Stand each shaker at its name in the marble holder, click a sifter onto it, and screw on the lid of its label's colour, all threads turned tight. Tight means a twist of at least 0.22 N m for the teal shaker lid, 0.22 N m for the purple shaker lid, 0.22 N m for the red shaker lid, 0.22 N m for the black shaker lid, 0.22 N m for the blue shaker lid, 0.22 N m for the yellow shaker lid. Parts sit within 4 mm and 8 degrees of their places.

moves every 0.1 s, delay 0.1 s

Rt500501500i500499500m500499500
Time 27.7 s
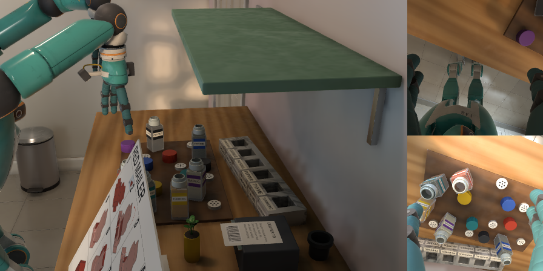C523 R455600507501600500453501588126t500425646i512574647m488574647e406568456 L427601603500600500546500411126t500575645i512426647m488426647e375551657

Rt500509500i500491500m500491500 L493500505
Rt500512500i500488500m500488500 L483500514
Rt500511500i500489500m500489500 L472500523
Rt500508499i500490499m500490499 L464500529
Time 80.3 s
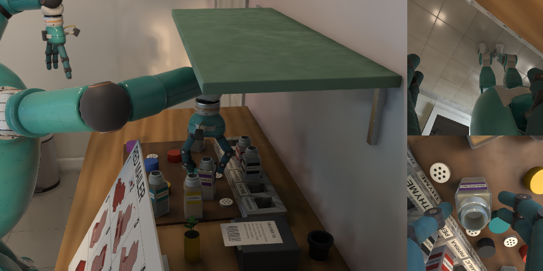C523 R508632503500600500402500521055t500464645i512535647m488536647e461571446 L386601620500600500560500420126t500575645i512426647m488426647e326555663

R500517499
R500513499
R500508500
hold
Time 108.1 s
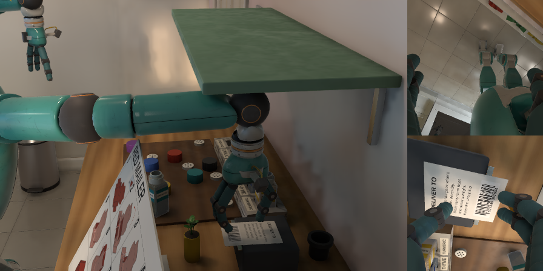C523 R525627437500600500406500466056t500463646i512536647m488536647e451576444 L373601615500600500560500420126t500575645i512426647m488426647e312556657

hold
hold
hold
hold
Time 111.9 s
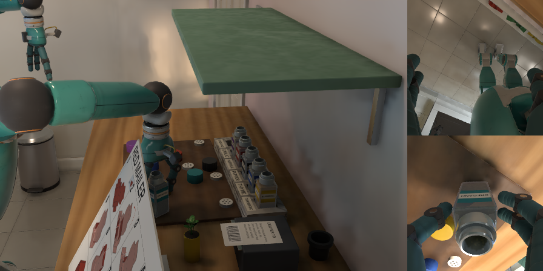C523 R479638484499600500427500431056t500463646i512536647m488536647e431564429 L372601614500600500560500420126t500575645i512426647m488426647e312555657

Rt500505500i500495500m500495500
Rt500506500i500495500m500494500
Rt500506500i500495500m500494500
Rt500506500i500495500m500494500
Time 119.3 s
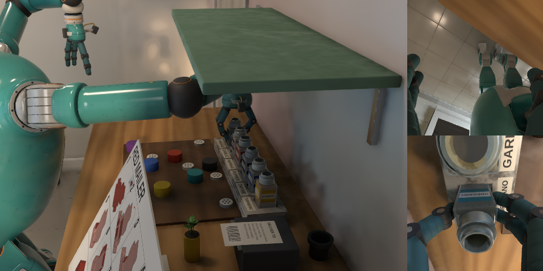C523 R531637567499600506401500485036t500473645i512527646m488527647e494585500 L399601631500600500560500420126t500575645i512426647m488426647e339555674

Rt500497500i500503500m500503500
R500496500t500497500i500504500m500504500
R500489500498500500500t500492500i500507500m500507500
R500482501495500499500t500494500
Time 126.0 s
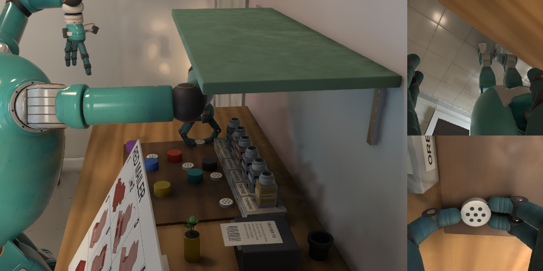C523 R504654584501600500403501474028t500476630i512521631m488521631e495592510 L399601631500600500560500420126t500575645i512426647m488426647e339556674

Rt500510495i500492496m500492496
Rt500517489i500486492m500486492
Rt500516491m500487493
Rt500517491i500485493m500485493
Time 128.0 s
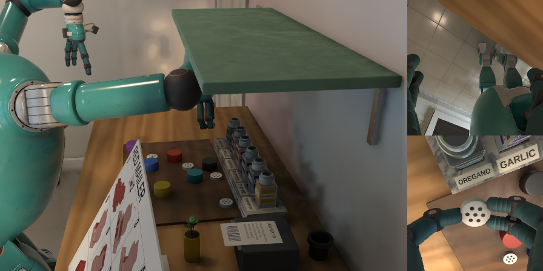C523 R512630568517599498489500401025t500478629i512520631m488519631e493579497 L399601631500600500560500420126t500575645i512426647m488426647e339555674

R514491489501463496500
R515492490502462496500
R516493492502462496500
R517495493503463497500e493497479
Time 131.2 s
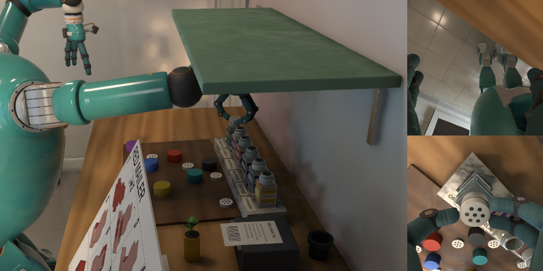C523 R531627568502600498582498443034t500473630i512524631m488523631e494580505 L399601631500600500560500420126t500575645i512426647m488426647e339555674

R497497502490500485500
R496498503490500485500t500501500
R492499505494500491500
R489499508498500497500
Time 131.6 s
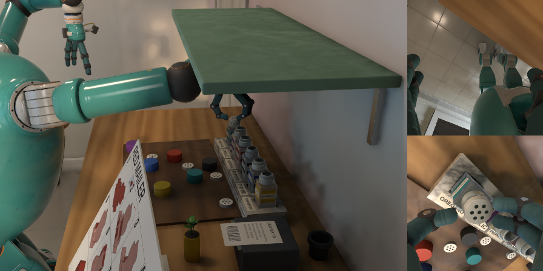C523 R529626569522596485579473445037t500472629i512527631m488526631e494578508 L399601631500600500560500420126t500575645i512426647m488426647e339555674

R492504506
R497508502
R499510500
R500514500
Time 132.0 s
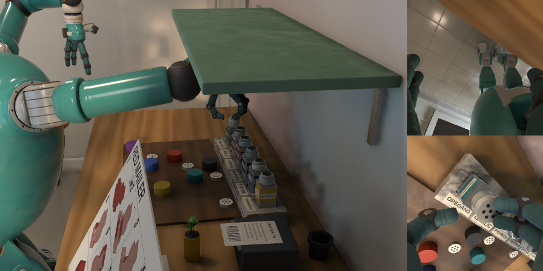C523 R527627571524596484579472445038t500473630i512527630m488528630e494578509 L399601631500600500560500420126t500575645i512426647m488426647e339555674

R500516500
R499518500i500498502m500498502
R500518500
R500518500i500497504m500496504
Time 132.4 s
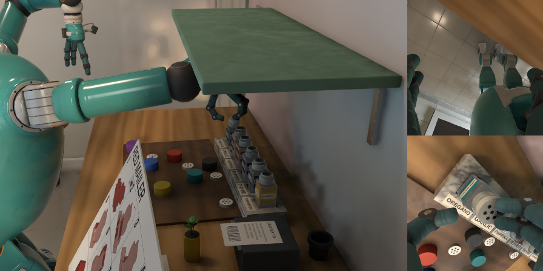C523 R527627571525595484578470445039t500473629i512529628m488529628e494578509 L399601631500600500560500420126t500575645i512426647m488426647e339555674

Ri500496504
Rm500496505
R500516500i500496505m500495505
R500506500i500496505e500498500
R499496499i500495505m500495505
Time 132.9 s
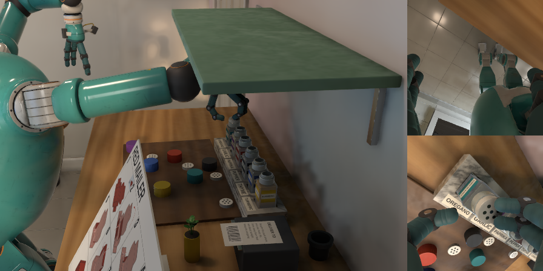C523 R527627571525595484578470445038t500473630i512528630m488528630e494578509 L399601631500600500560500420126t500575645i512426647m488426647e339555674

R497495498501503503500
R494496495501507502500
R487498488502515502500i500498500m500500499
R480500483502523502500i500502497m500502497
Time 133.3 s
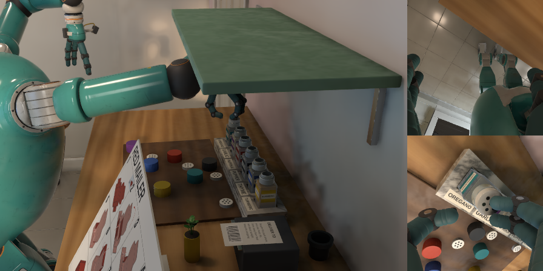C523 R526625570522596483576472442034t500473630i512524634m488524634e493576509 L399601631500600500560500420126t500575645i512426647m488426647e339556674

R477504480503528502500
R475506478504532502500m500502498
R476509477505534503500i500502499
R477510478505534503500
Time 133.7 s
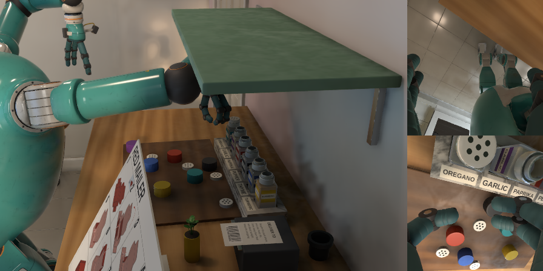C523 R514627561511598481542479412036t500473630i512526631m488526631e493577501 L399600631500600500560500420126t500575645i512426647m488426647e339555674

R479511479506533502500
R480512479507533502500
R480513479507533501500
R480514480507532500500
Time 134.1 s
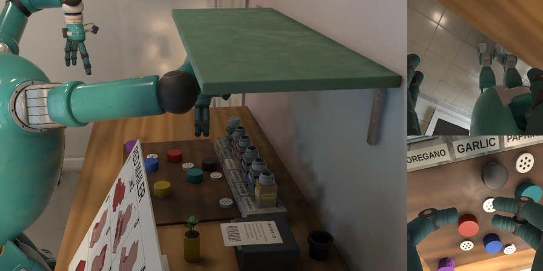C523 R505632552500599489494489401037t500473630i512527631m488526631e491577487 L399601631500600500560500420126t500575645i512426647m488426647e339555674

R482516482507529499500
R485518484505525499500e487496473
R490519489503518499500e491497482
R494518494502511500500
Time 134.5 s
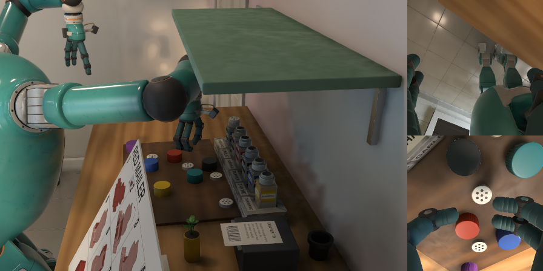C523 R497639544500600498455499411037t500473630i512527631m488526631e486576473 L399601631500600500560500420126t500575645i512426647m488426647e339555674

R497512497
R500504499501501500500
hold
hold
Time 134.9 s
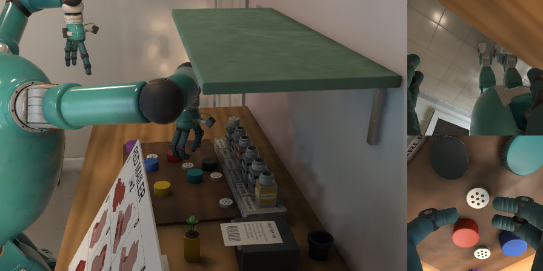C523 R496643543500600501449500414037t500473630i512527631m488526631e484577470 L399601631500600500560500420126t500575645i512426647m488426647e339555674

R499512500499500500500
R499524499
R500527499
R500523499
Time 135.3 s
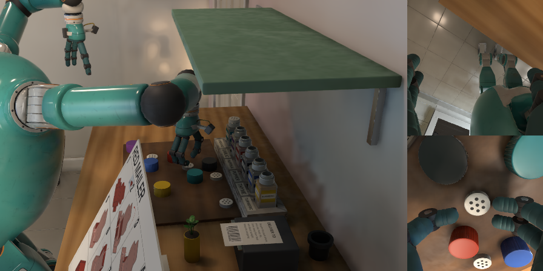C523 R496648543500600500449500414037t500473630i512527631m488526631e485578471 L399601631500600500560500420126t500575645i512426647m488426647e339555674

R500513499
R500504500
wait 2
Rt500499501
Ri500500501e501495503
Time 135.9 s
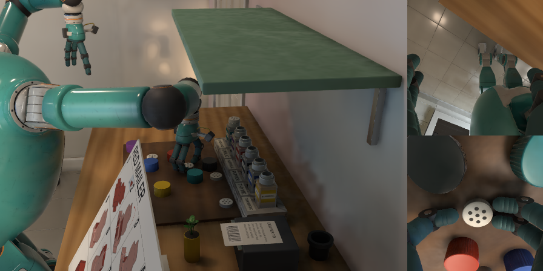C523 R496653543500600500450500414036t500473629i512527630m488526630e485580471 L399601631500600500560500420126t500575645i512426647m488426647e339555674

Re500491503
Rm500501501
hold
hold
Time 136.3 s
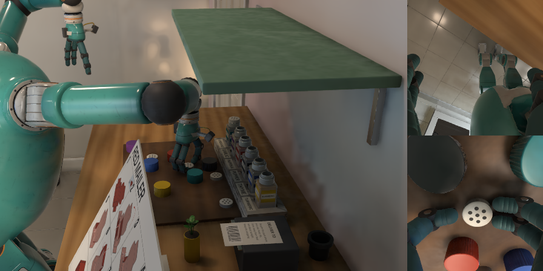C523 R496653543500600500450500414037t500472629i512527630m488526630e485578472 L399600631500600500560500420126t500575645i512426647m488426647e339554674

hold
hold
R500501500t500505500i500495500m500495500
R500500500
Ri500495500m500495500
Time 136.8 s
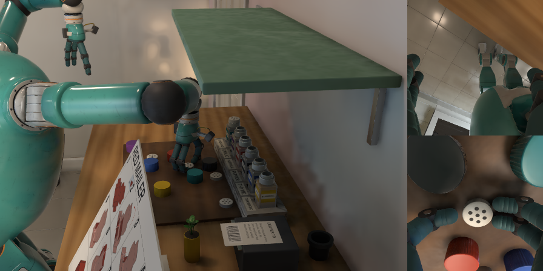C523 R496653543500600500450500414036t500473629i512526630m488526630e485578472 L399601631500600500560500420126t500575645i512426647m488426647e339555674

Ri500495500m500495500
Rt500498500i500500501m500499500
Rt500505497i500495498m500495498
Rt500513493i500490495m500489495
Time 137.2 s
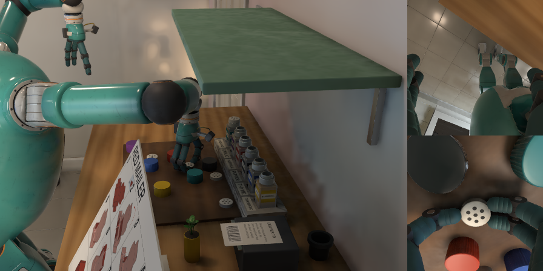C523 R496653543500600500450500414028t500476629i512521631m488521631e485578472 L399601631500600500560500420126t500575645i512426647m488426647e339555674

Rt500518490i500486492m500485492
hold
Rt500518491i500485493m500483492
Rm500484492
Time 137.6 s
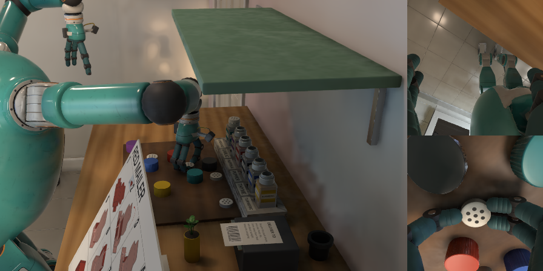C523 R496653543500600500450500414026t500478628i512520630m488521630e485578472 L399601631500600500560500420126t500575645i512426647m488426647e339555674

R500498500t500517492i500486494m500484493
R500489499t500516492m500485493
R500479498500501499500t500514493i500487494m500486493
R503474492499505496500i500488494m500487493
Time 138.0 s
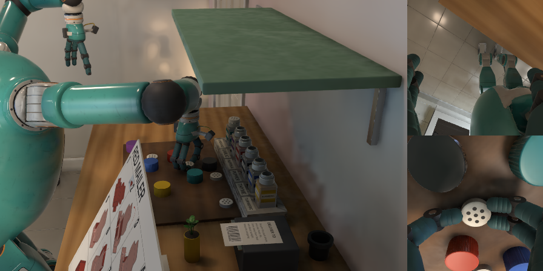C523 R496651543500600500450500414025t500478629i512520630m488521631e485577471 L399601631500600500560500420126t500575645i512426647m488426647e339555674

R506473484498509493500t500513494i500488495m500487494
R509474474498514490500t500512494i500489495m500488494
R512475466497518487500
R515476463495520486500
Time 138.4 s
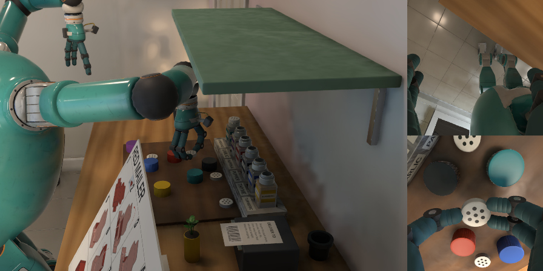C523 R498641538508600498441503419025t500478629i512520631m488521631e480572465 L399601631500600500560500420126t500575645i512426647m488426647e339555674

R516479464493520487500i500490495
R515484471493517489500t500511495
R513489478494514492500m500489495
R507495488496508496500
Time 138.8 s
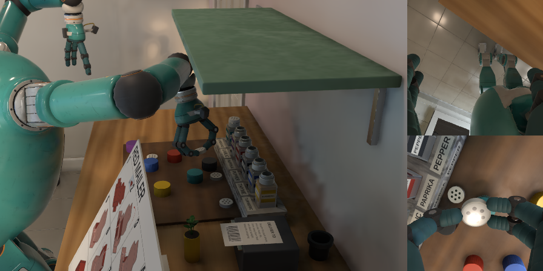C523 R505630521526595484420512441025t500478629i512520631m488521631e474569458 L399601631500600500560500420126t500575645i512426647m488426647e339555674

R502499496
R500500500
hold
B499499500
B497495500
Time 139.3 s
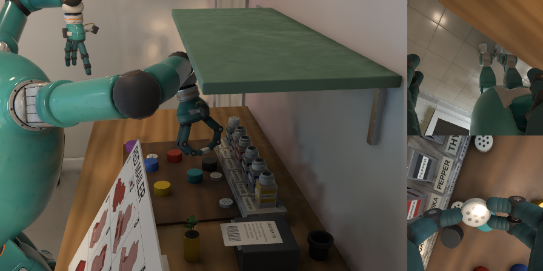C523 R507629517528594479417513446025t500478629i512520631m488521631e474569458 L399601631500600500560500420126t500575645i512426647m488426647e339555674

B494487500
B490479500
B487474500
B487473500
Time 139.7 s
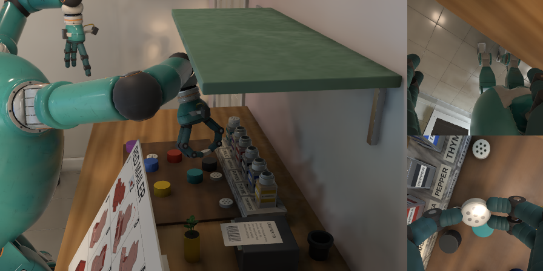C523 R508629513528594479417513446025t500478629i512520631m488521631e475569452 L400601626500600500560500420126t500575645i512426647m488426647e340555668

B488476500
B492483500
B496492500
hold
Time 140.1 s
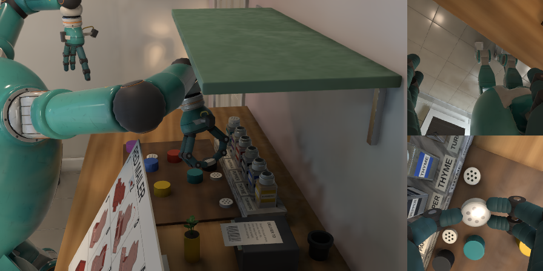C523 R511629500528594479417513446025t500478629i512520631m488521631e477569441 L403600614500600500560500420126t500575645i512426647m488426647e342555657

hold
hold
hold
hold
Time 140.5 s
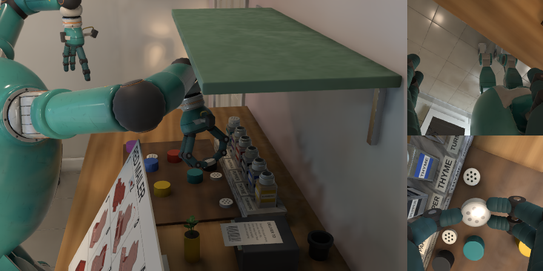C523 R510629501528594479417513446025t500478629i512520631m488521631e477569441 L402601614500600500560500420126t500575645i512426647m488426647e342555657

hold
hold
R513497497497507500500
R527493494494515500500
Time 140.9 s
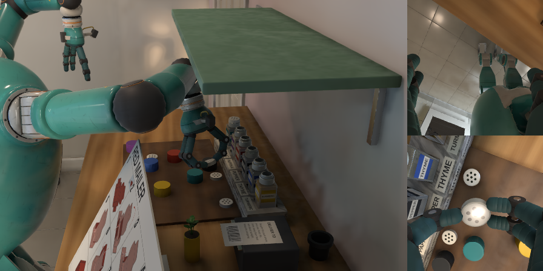C523 R511629500528594479417513446025t500478629i512520631m488521631e477569441 L402601614500600500560500420126t500575645i512426647m488426647e342555657

R539490490493521502500
R547488486495524503500
R549491484500522505500
R548495484504520506500
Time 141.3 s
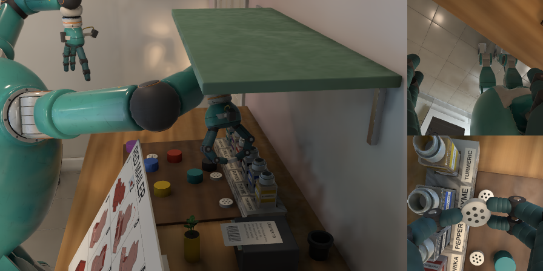C523 R523625496519592466406507467025t500478629i512520631m488521631e484572449 L403601614500600500560500420126t500575645i512426647m488426647e342555657

R540499487506515504500
R530501492506510502500
R516501496504505501500
R505500499501501500500
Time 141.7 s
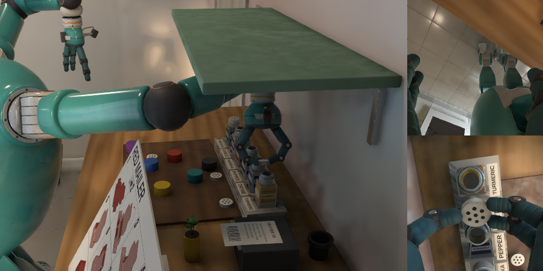C523 R543624490501595469400500495025t500478629i512520631m488521631e488574456 L403601614500600500560500420126t500575645i512426647m488426647e342555657

hold
R500500501
R500501499
R499501491
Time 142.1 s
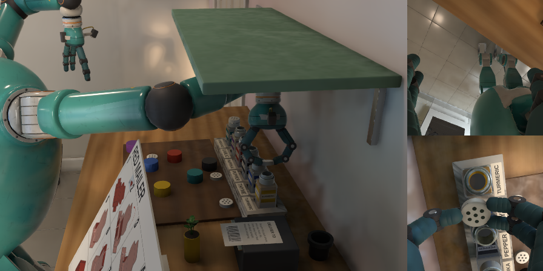C523 R544624489501595470400500496025t500478629i512520631m488521631e489575457 L402601614500600500560500420126t500575645i512426647m488426647e342555657

R498501482
R498501480
R498501483501500500500
R499502490506500500500
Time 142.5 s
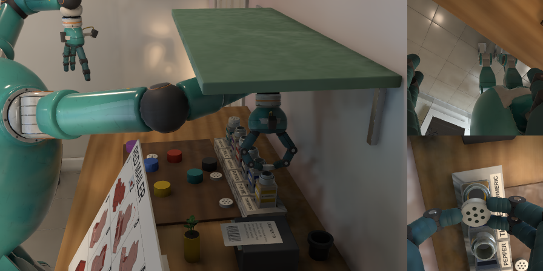C523 R543624483501595470400500496025t500478629i512520631m488521631e486574452 L402601614500600500560500420126t500575645i512426647m488426647e342555657

R500502496511500500500t500510496m500488494
R500503498514500501500
R500504498516500501500
R500505499515500500500
